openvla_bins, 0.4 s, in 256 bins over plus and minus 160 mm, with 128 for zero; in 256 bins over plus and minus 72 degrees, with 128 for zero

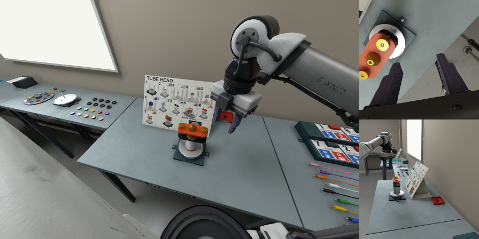R 139 13 375, 0 74 67, 59 54 -60, 50. Base. Camera 546, 0 -74 -68

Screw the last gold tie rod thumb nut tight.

done
